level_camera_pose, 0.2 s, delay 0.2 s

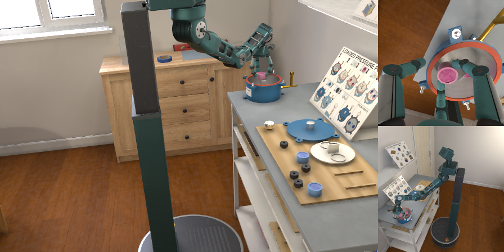R 324 672 1921, 0 100 0, 10 0 -100, 57, tips 0 -45 152, 30 17 154, -27 16 153. Base. Camera 782, -3 45 89, 100 8 0
R581668730500600500510500400057t500500500i500500500m500500500 B500500500

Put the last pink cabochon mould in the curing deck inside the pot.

R581679730500600500510500400042i496498499m504498499
